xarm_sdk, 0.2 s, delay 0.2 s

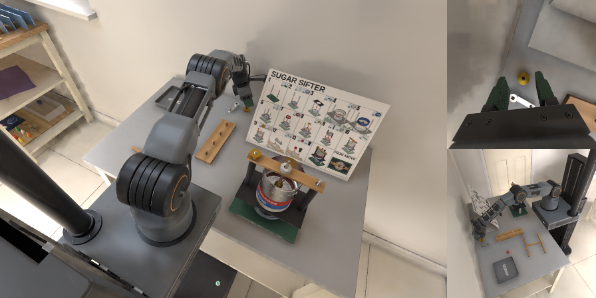R 703 25 65, 19 -32 -93, -86 -50 0, 48. Base. Camera -100 -217 741, 57 25 -78, 45 -89 5
arm.set_servo_cartesian([703.0, 24.9, 65.3, -180.0, -22.1, -59.9])
arm.set_gripper_position(433)
base.move(0.0, 0.0, 0.0)

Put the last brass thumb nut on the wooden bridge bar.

arm.set_servo_cartesian([703.3, 22.9, 21.6, -179.9, -22.1, -59.9])
base.move(0.1, 0.0, 0.0)
